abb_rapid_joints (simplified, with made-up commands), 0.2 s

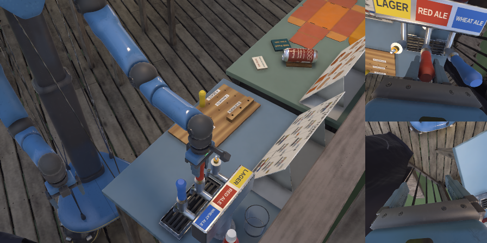R joints -7 9 104 0 -113 7, 478 -165 151, 0 0 -100, 0 100 0, 94. L joints 3 64 38 0 -102 -167, 737 252 314, -1 0 -100, 28 -96 0, 33. Torso joints 833. Base. Camera 1289 -133 1341, -56 33 -76, 54 84 -4
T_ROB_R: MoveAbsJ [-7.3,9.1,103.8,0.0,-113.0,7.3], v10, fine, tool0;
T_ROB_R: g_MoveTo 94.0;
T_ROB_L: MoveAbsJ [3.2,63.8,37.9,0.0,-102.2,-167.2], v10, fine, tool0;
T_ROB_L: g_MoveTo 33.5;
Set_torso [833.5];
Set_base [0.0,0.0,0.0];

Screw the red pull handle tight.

T_ROB_L: MoveAbsJ [3.2,63.5,38.5,0.0,-102.5,-167.2], v20, fine, tool0;
T_ROB_L: g_MoveTo 48.9;
Set_base [-0.1,0.0,0.0];
